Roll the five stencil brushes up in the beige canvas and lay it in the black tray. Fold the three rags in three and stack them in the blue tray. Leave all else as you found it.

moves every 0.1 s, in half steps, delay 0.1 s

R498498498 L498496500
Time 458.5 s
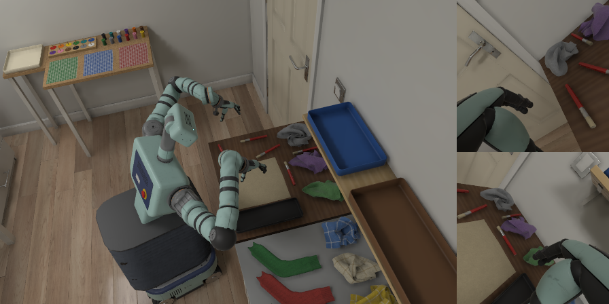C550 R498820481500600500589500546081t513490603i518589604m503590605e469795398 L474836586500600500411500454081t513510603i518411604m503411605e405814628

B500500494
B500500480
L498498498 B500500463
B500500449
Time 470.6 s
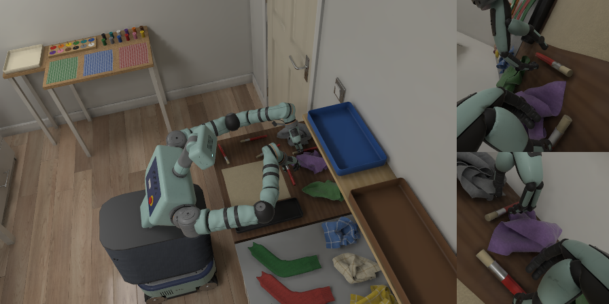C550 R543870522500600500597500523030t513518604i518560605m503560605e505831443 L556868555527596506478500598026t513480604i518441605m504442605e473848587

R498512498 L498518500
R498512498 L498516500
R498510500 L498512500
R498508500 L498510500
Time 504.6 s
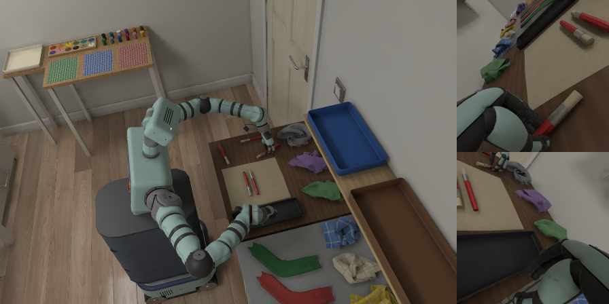C550 R511855447500600500576500565028t512519605i518560606m504560605e451791374 L519875559500600500446500584011t513475605i518452606m504452606e439828603

Lt501484495i499508496m500504498
hold
Li499509497m500505498
hold
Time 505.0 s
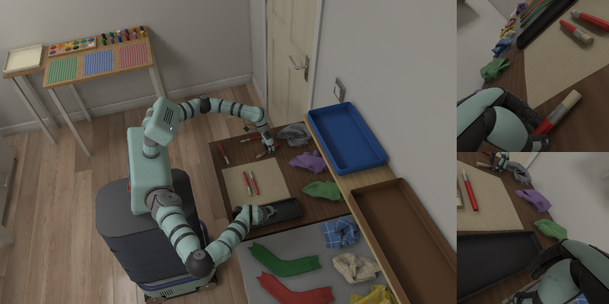C550 R511855447500600500576500565028t512519605i518560606m504560605e451791374 L519875559500600500446500584009t513473604i518452605m503452605e439828603

hold
hold
hold
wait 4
L498486500
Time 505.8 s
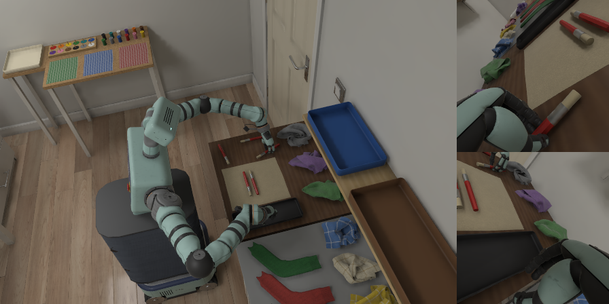C550 R511855447500600500576500565028t512519605i518560606m504560605e451791374 L519875559500600500446500584009t513473604i517452606m503452605e439828603

L496474499
L494470497
L493474493500496500500
L490478486500484500500
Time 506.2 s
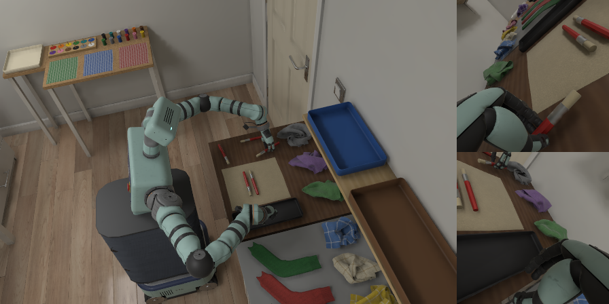C550 R511855447500600500576500565028t512519605i518560606m504560605e451791374 L518871558500600500446500584009t513473604i517452606m503452605e439826604

L487480480500474500500
L480480469500468500500
L474482456500466500500
L469484447498466500500
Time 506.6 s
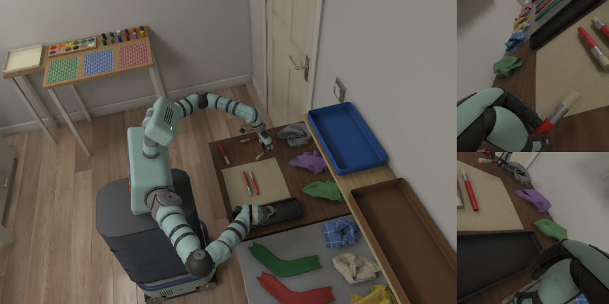C550 R511855447500600499576500565028t512519605i518560606m504560605e451791374 L515867551500600501427500569009t513473604i517452606m503452605e437822607

L468484441498468500500
L467486439498468500500
L466490441498466502500
L468492443500466502500
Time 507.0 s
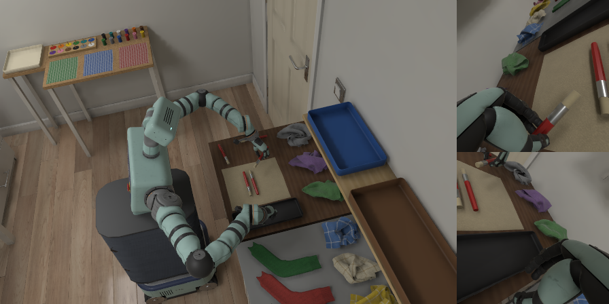C550 R511855447500600500576500565028t512519605i518560606m504560605e451791374 L508864539501600500414501551009t513473604i517452606m503452605e438820607

L471494447500466502500
L474496454500468500500
L476498458500470500500
L478500458498472500500
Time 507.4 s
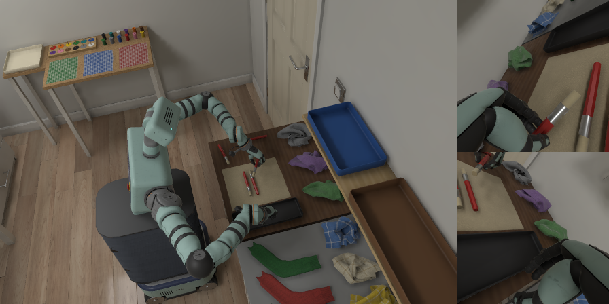C550 R511855447500600500576500565028t512519605i518560606m504560605e451791374 L503864528500600500404500529009t513473604i517452606m503452605e443820601

L478500458498472500500
L477502460500472500500
L479502463500472500500
L481504465500472500500
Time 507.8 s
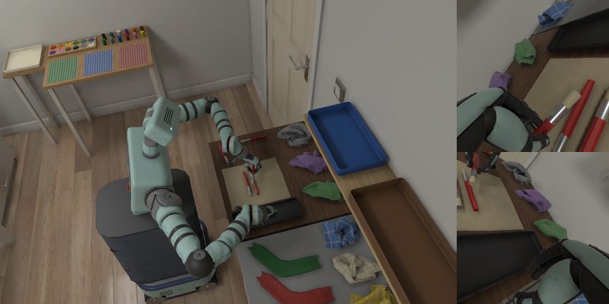C550 R511855447500600499576500565028t512519605i518560606m504560605e451791374 L498865519500600500400500508009t513473604i517452606m503452605e449821593

L482504469500472500500e527494455
L485504478500470500500
L488504484500472500500
L492506487500482500500
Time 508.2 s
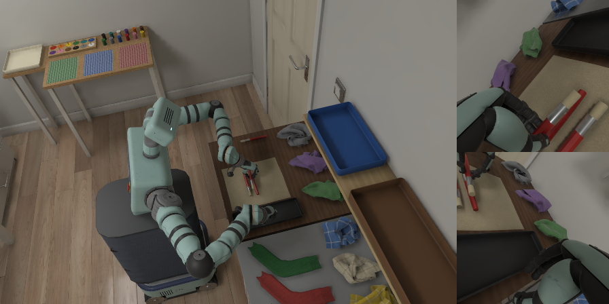C550 R511855447500600500576500565028t512519605i518560606m504560605e451791374 L495866513501600500401501486009t513473604i517452606m503452605e455820584

L495506491t500486496
L495506495500498500500
L495508495500498500500
L497508495498496500500
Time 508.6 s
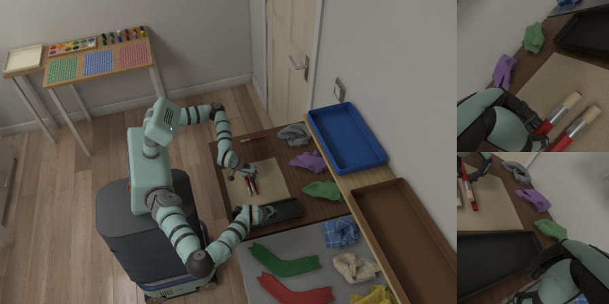C550 R511855447500600500576500565028t512519605i518560606m504560605e451791374 L494869511500600500402501480009t512473604i517452606m503452606e456820580

L498508498
L498504500500498500500
hold
hold
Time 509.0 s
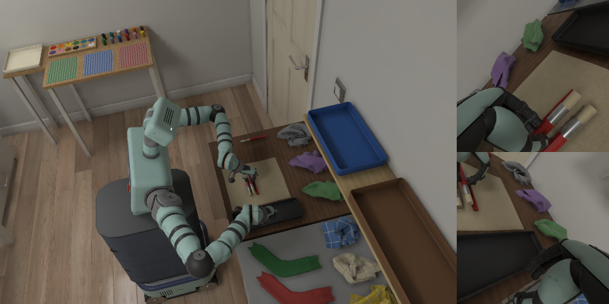C550 R511855447500600500576500565028t512519605i518560606m504560605e451791374 L494871510500600500403500478009t512473604i517452606m503452606e456822579

L498498502
L498500502500502500500t500490497i500507497m500504498
Lt500496499i500502499m500501499
Lt500501500i500499500m500499500
Lt500501500i500499500m500499500
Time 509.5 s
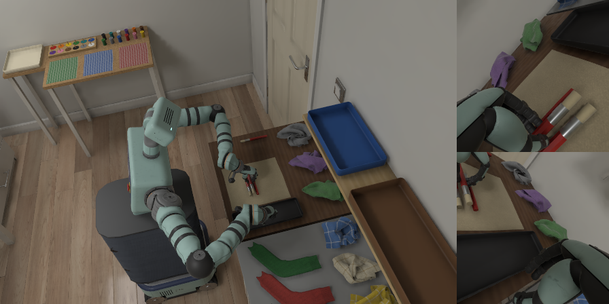C550 R511855447500600500576500565028t512519605i518560606m504560605e451791374 L494871510500600500402500478010t512474604i517452606m503451606e456822579

Lt500502500i500498500m500498500
Lt500502500i500498500m500498500
Lt500504500i500496500m500496500
Lt500503500i500495500m500495500
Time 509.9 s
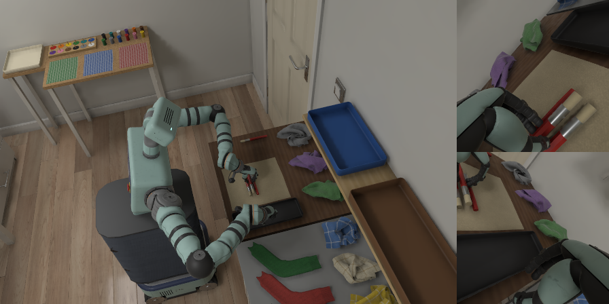C550 R511855447500600500576500565028t512519605i518560606m504560605e451791374 L494871510500600500402500478014t512476605i517449606m503449606e456822579

Lt501500500
hold
Lm501500500
hold
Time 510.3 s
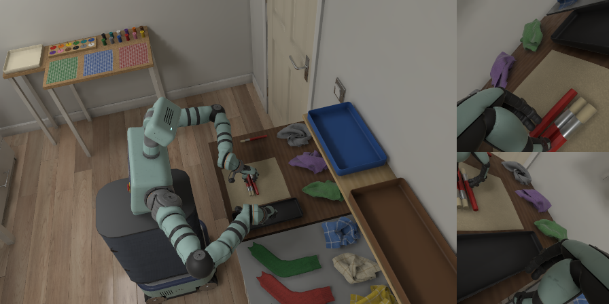C550 R511855447500600500576500565028t512519605i518560606m504560605e451791374 L494871510500600500402500478020t513477605i517444606m503445606e456822579

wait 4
L497486504500502500500
L497476504500504500500
L497476506500506500500
L499478510500508500500t500502500i500498500m500498500
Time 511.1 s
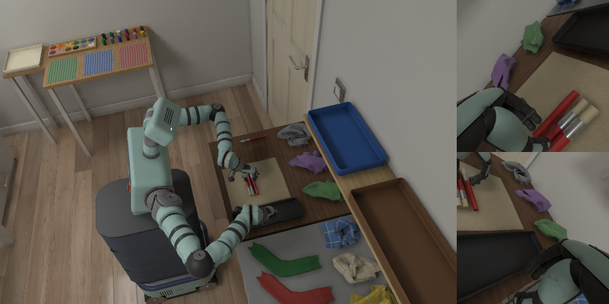C550 R511855447500600500576500565028t512519605i518560606m504560605e451791374 L494869511500600500402500480020t513477605i517444606m504445606e456820579

L500482516500518500500t500505500i500495500m500494500
L499486524500528500500
L499490534500534500500
L502488545498534500500
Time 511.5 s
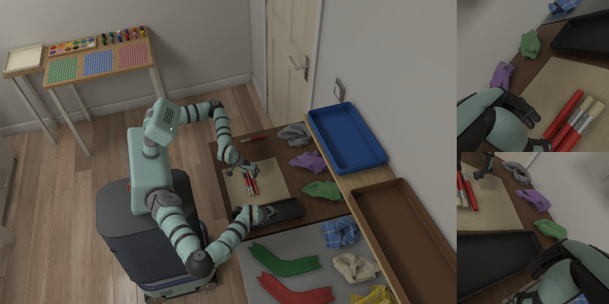C550 R511855447500600500576500565028t512519605i518560606m504560605e451791374 L495865514500600500400500493028t513481605i517441606m504440606e454820586

L500490555498534500500
L501490561500534500500
L502492567500534500500
L504492571500534500500
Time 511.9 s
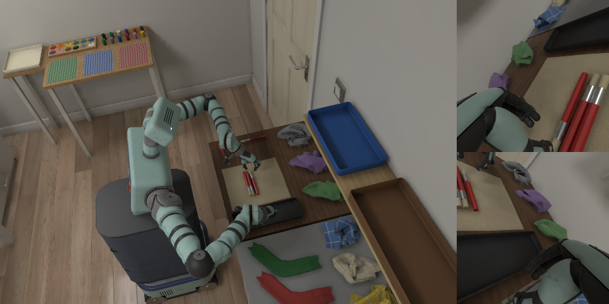C550 R511855447500600500576500565028t512519605i518560606m504560605e451791374 L495864525500600500402500520030t513482605i517439606m504439606e445820600

L504492571500534500500
L504494571500534500500
L504496567500534500500
L505496563500534498500
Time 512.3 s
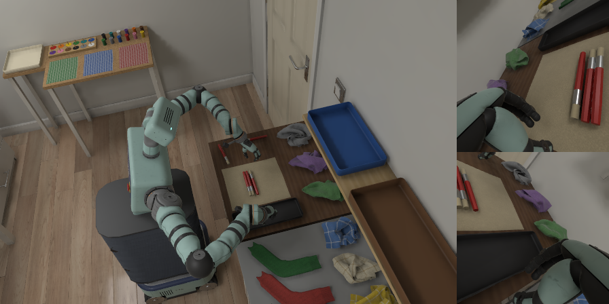C550 R511855447500600500576500565028t512519605i518560606m504560605e451791374 L497863542500600499412500547030t513482605i517439606m504439606e430816614

L503498563502536498500
L503500563502538500500
L505504565500538500500
L507506566500536500500
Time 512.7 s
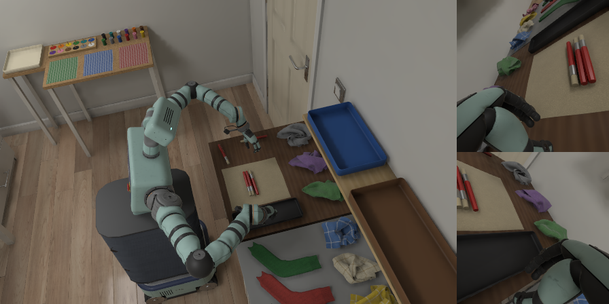C550 R511855447500600500576500565028t512519605i518560606m504560605e451791374 L498863555500600500425500567030t513482605i517439606m504439606e425815618

L507506566500536500500
L505508563502538500500
L504510557502538500500
L505510551500536498500
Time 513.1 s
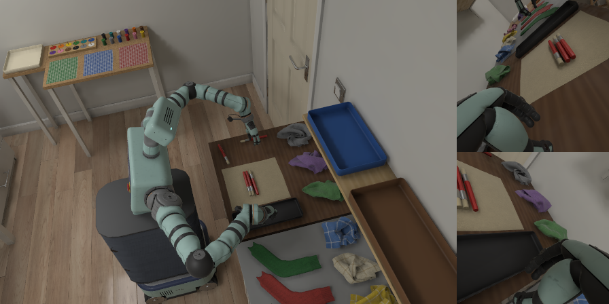C550 R511855447500600499576500565028t512519605i518560606m504560605e451791374 L500865569500600499447500584030t513482605i517439606m504439606e423817619

L502512541500536498500
L500512530502534500500
L499512520502524500500
L500514514
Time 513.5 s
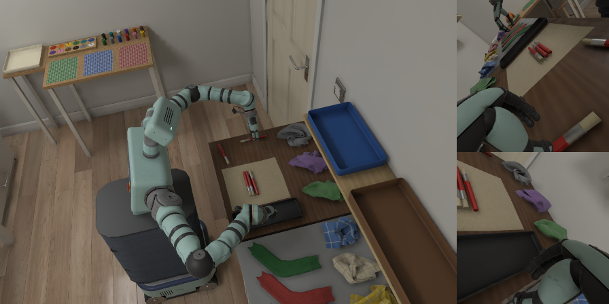C550 R511855447500600499576500565028t512519605i518560606m504560605e451791374 L501868579500600499473501596030t513482605i517439606m504439606e426821616

L499514510500504500500
L497514506500504500500
L497514504
L498512502
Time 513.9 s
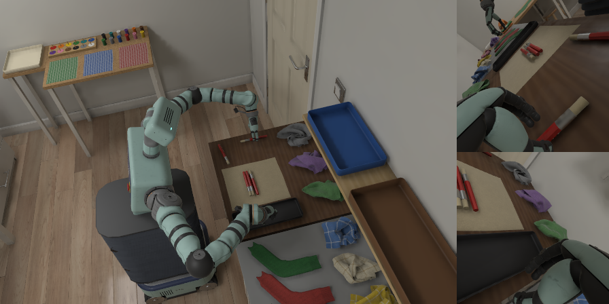C550 R511855447500600499576500565028t512519605i518560606m504560605e451791374 L501872581500600499477501597030t513482605i517439606m504439606e427823615

L498510500
L498508498
L498504500
L498500500
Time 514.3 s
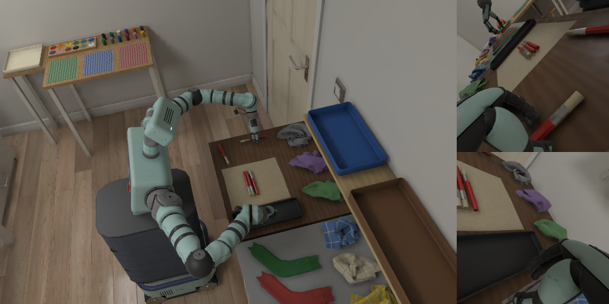C550 R511855447500600499576500565028t512519605i518560606m504560605e451791374 L501875581500600499477501597030t513482605i517439606m504439606e427824614

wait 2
Lt500496500i500504500m500503500
Lt500494500i500506500m500506500
Li500507500
Lt500494500i500507500m500506500
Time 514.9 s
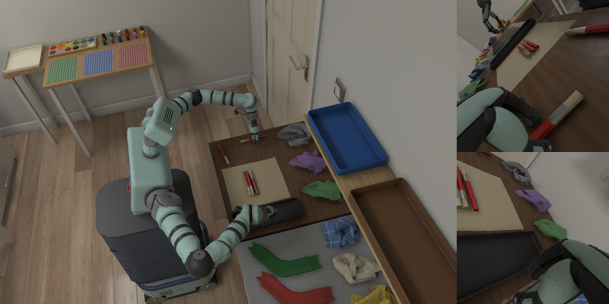C550 R511855447500600499576500565028t512519605i518560606m504560605e451791374 L501875581500600499477501597025t513480605i517442606m504442606e427824614

Lt500495500i500507500m500506500
Lt500495500i500508500m500506500
Lt500495500i500508499m500506500
Lt500499500i500509499m500506500
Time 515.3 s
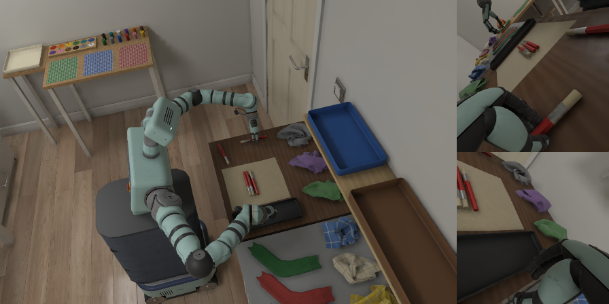C550 R511855447500600500576500565028t512519605i518560606m504560605e451791374 L501875581500600499477501597013t513474605i517449606m504449606e427824614

Lt500495498i500505498m500502499
Lt501489496i500507497m500502498
Lt502483494i500509496m500503497
hold
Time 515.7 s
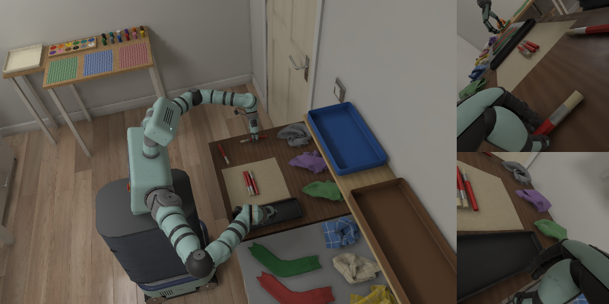C550 R511855447500600500576500565028t512519605i518560606m504560605e451791374 L501875581500600499477501597010t513473604i518452606m504451606e427824614

Li499510496m500505498
hold
hold
hold
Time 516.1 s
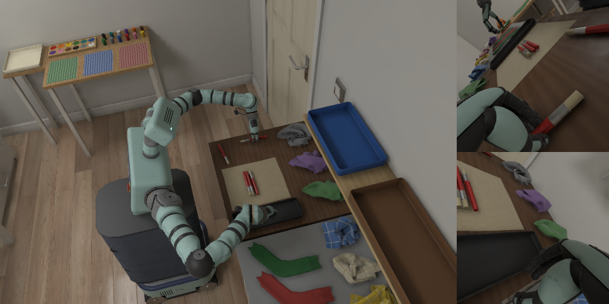C550 R511855447500600500576500565028t512519605i518560606m504560605e451791374 L501875581500600499477501597009t513473604i518452606m504451605e427824614

hold
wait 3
L498488500
L496476497
L497474493500498498500
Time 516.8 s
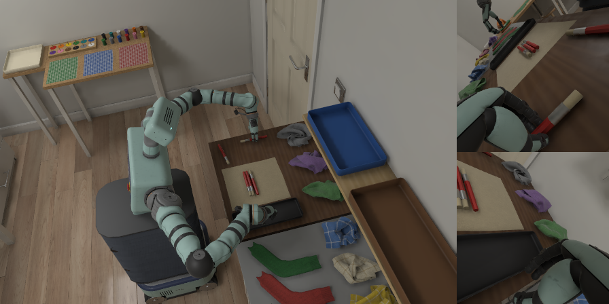C550 R511855447500600499576500565028t512519605i518560606m504560605e451791374 L501874581500600499477501597009t513473604i518452606m504451605e427824614

L497476492500494500500
L496478485500484500500
L495480477500472500500
L495484467500466500500
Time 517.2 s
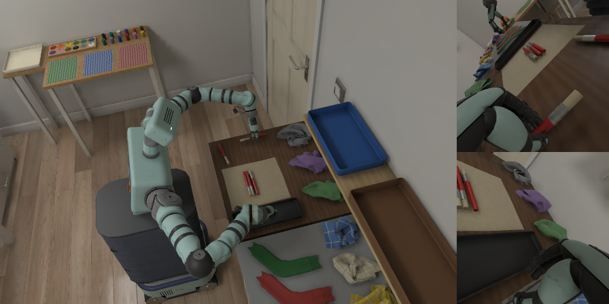C550 R511855447500600499576500565028t512519605i518560606m504560605e451791374 L501870579500600500471500596009t513473604i518452606m504451605e425822616

L492484458500466500500e491484509
L491484448500466500500e495480507
L493484438498466500500
L491486434498466500500
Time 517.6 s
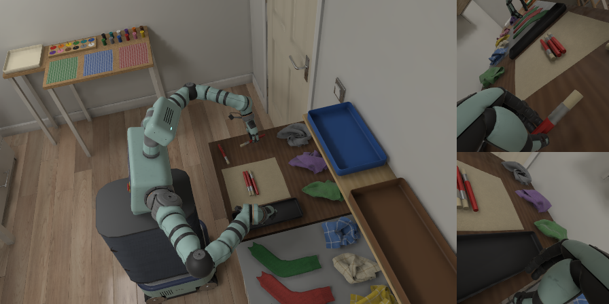C550 R510855447500600499576500565028t512519605i518560606m504560605e451791374 L500866568500600500445500583009t513473604i518452606m504451605e423817619

L492486432498466500500
L492490432500466500500
L492492432500466500500
L493492436498466500500
